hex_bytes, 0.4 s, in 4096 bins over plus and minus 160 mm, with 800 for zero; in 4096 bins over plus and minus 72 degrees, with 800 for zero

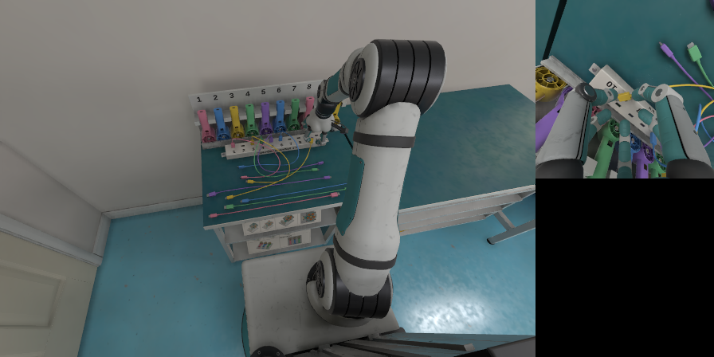R 198 670 676, 0 97 24, -100 0 -2, 45, tips 0 -31 147, 29 -9 147, 18 25 147, -18 24 147, -29 -9 147. Base. Head -10 56. Camera 756, 0 83 56, 100 0 0

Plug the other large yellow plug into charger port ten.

7908138BC81A8EC940C198008128007EE8017FE7F17F17FE80D7F27FF80F801800800800800800800
